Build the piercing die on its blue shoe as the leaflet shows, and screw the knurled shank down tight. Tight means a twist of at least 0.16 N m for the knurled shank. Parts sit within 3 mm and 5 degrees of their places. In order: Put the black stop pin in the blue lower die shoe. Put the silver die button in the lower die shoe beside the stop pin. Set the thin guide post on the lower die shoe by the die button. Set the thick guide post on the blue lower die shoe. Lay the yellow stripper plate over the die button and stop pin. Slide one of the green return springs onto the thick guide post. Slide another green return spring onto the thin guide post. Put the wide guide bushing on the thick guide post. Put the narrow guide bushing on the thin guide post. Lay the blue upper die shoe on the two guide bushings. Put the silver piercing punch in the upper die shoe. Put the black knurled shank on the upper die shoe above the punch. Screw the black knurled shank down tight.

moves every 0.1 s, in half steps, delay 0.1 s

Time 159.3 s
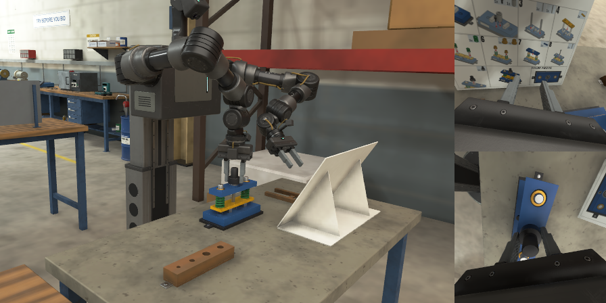C512 R506590573500600500596500472041e479483532 L563580597546558432417500444042e585510681

R498502500500628500500
R498502500500626500500
R498502500502628500500e494516492
R498502500502628500500
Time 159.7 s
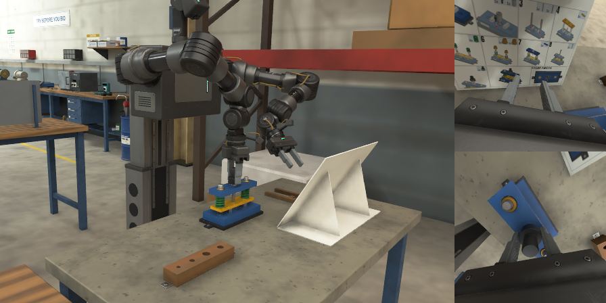C512 R506590572500600500535500406041e478486531 L564580597546558432417500444042e585511681

R498502500500622500500
R498502500500596502500
R498502500500566502500
R498502500500548500500
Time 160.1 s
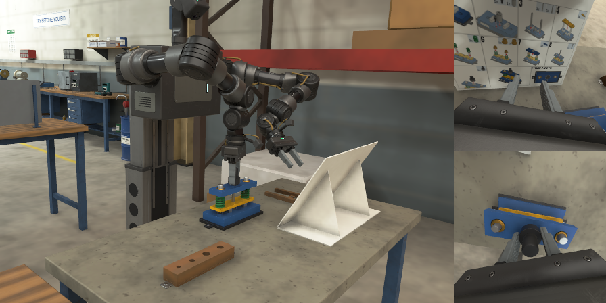C512 R506590572500600500466500406041e477489529 L563580597546558432417500444042e585511681

R498502500500544500500
R498502500500542500500
R500502500500542500500
R500502500500542500500
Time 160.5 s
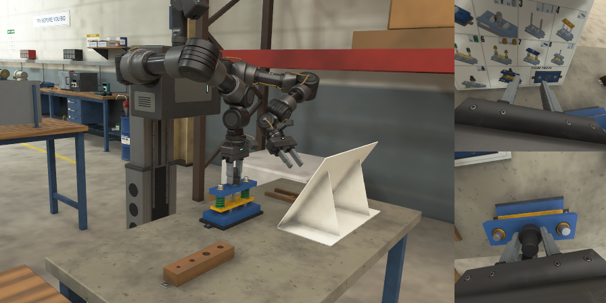C512 R506590573500600500441500420041e476491529 L563580597546558432417500444042e585511681

R500502500500542500500
R500502500502542500500e498502498
R500502500502540500500
R500502500500542500500
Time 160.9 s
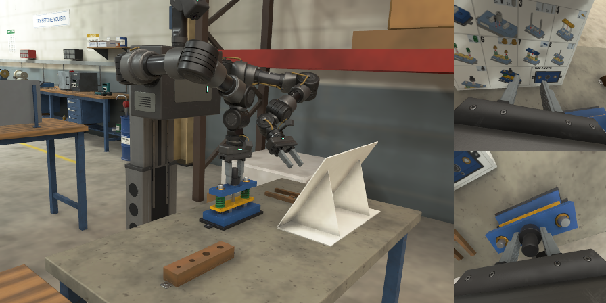C512 R506590573500600500421500439041e476492529 L563580597546558432417500444042e585511681

R500502500500546500500
R500502500500572500500
R500502500500600500500
R500502500500622500500e496514494
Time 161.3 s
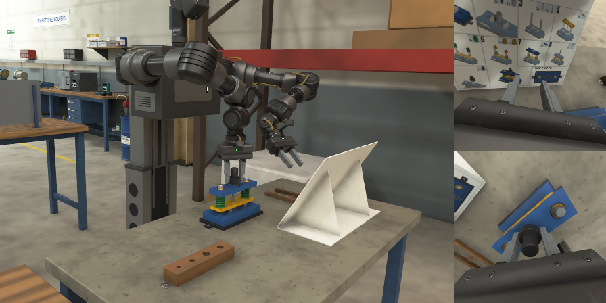C512 R506590573500600500404500472041e476493528 L563580597546558432417500444042e585511681

R500502500500626500500
R500502500500626500500
R500502500500626500500e496516494
R500502500502628500500e500492502
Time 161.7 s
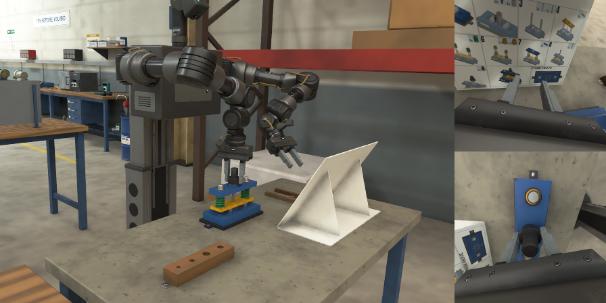C512 R506590573500600500413500550041e475495528 L563580597546558432417500444042e585510681

R500502500500628500500
R500502500500628500500
R500502500500620500500e496514494
R500502500500600500500
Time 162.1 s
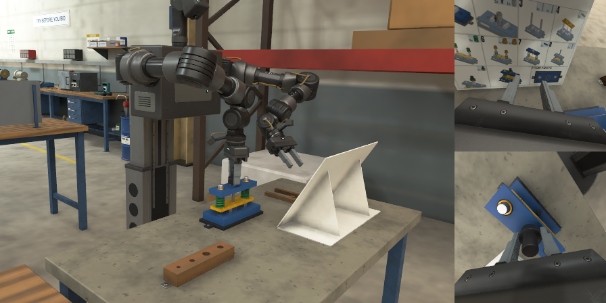C512 R506590572500600500478500598041e475495528 L563580597546558432417500444042e585511681

R498502500500566500515
R500502500500510500500
R500502500500458500500
R500500500500414500500e502486500
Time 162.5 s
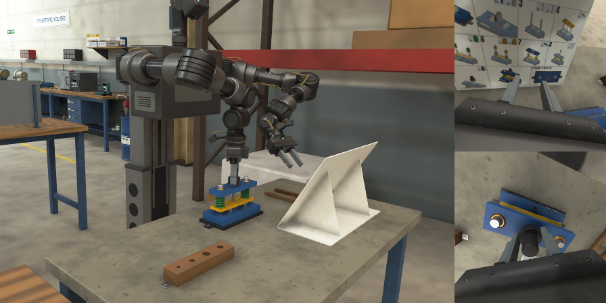C512 R506591572500600500514500599043e475497527 L563580597546558432417500444042e585511681

R498498500500390500500
R498498500500376500500
R500500500500374500500e504482504
R500500500500372500500
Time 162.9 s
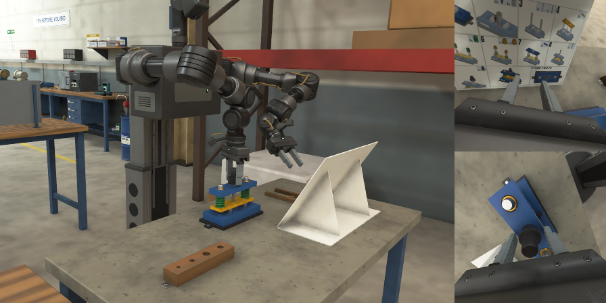C512 R506591573500600500443500582056e475495528 L563580597546558432417500444042e585511681

R502500500500374500500
R500500500500374500500e506482508
R500500500500374500500
R498498500500374500500
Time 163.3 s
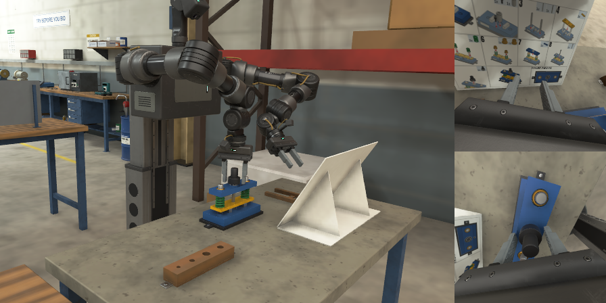C512 R506591572500600500401500515056e476492529 L563580597546558432417500444042e585510681

R500498502502372500500
R500500500500374500500e504482506
R500500500500374500500
R500500500500374498500
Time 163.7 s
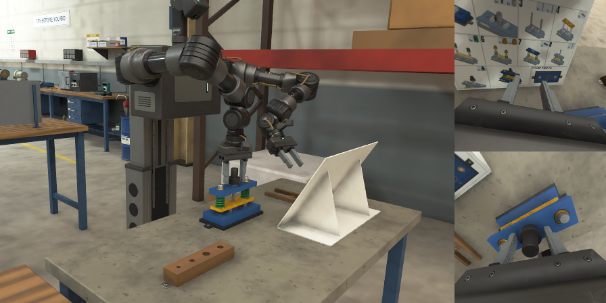C512 R506591573500600500416500446056e477489530 L563580597546558432417500444042e585511681

R500498502502374500500e502482504
R498500500500372500500
R500500500500374500500
R500500500500374498500e504482508
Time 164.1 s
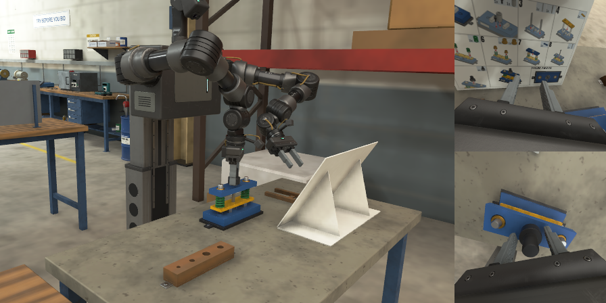C512 R506591573500600500493500400056e478485531 L563580597546558432417500444042e585510681

R500500500500376500500
R500500500500376500500
R500500500500374500500
R500498500502374500500e498502498
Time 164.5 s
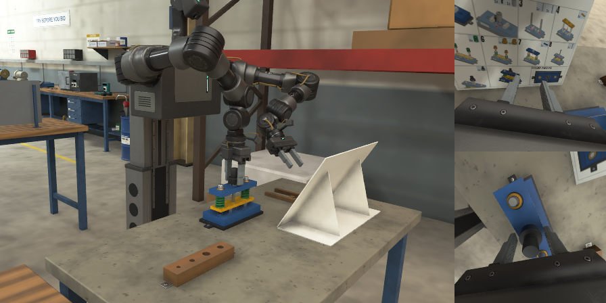C512 R506591573500600500568500427056e479482533 L563580597546558432417500444042e585511681

R498500500500374500500
R498500500500376500500
R500500500500376500500e500498500
R500500500500376500500e496506494
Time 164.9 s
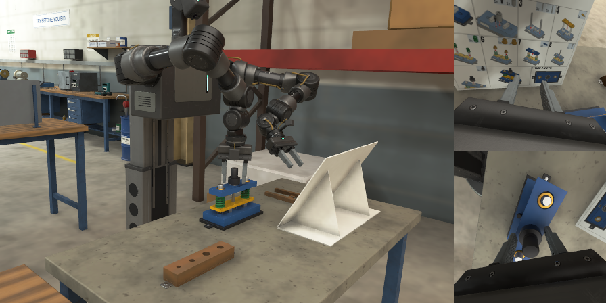C512 R506591572500600500600500500056e479482533 L563580596546558432417500444042e585510681

R500500500500380500477
R500500500500400500500
R500498500500430500500
R500500500500462500500
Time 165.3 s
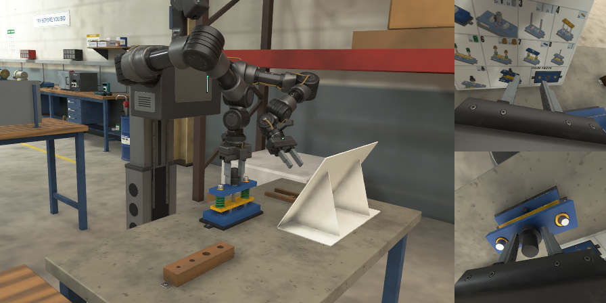C512 R506591572500600500575500566042e479482533 L563580596546558432417500444042e585511681

hold
hold
hold
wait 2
R500500500500528500500
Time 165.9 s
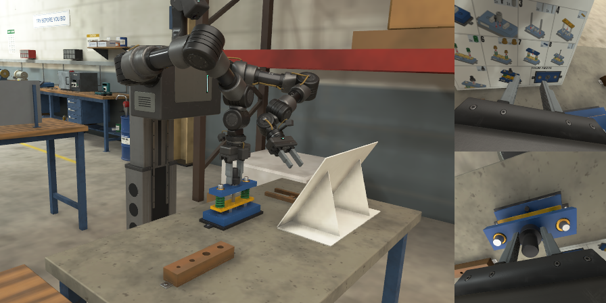C512 R506591572500600500567500574042e479482534 L563580597546558432417500444042e585511681

R500500500500558500500
R500500500500592500500
R500500500500612500500e496512492
R500500500500622500500
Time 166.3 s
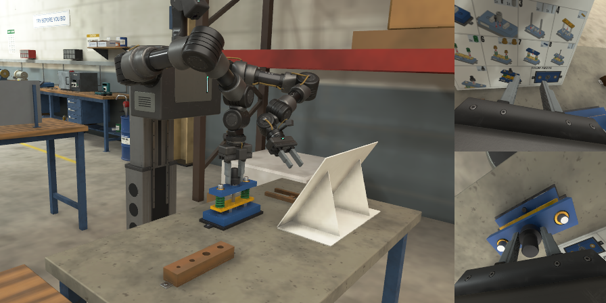C512 R506591572500600500587500549042e479483533 L563580597546558432417500444042e585511681

R500500500500626500500
R500500500500626500500
R500500500500626500500e493514490
R500500500500626500500
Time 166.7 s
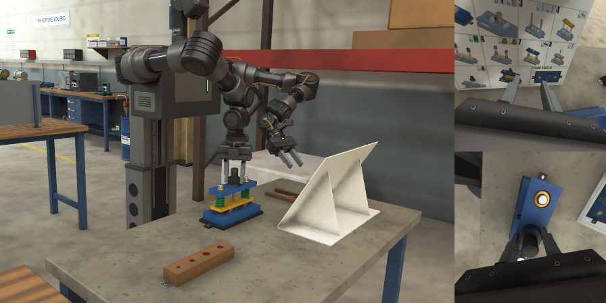C512 R506591572500600500598500481042e478486531 L563580597546558432417500444042e585511681

R498500500500626500500
R500500500500628500500
R500500500500626500500e496516494
R500500500500626500500
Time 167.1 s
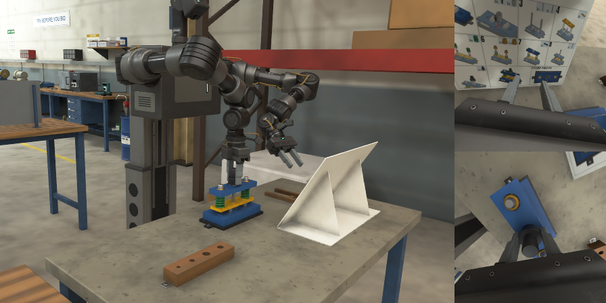C512 R506591572500600500553500415042e477489530 L564580597546558432417500444042e585511681

R500500500500626500500
R500500500500626500500e496510494
R500500500500622500500
R500500500500596500500
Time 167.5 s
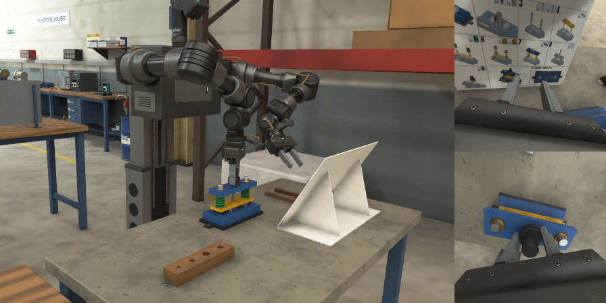C512 R506591572500600500464500407042e476492528 L563580597546558432417500444042e585511681

R500500500500566500500
R500500500500548500500
R500500500500542500500
R500500500500542500500
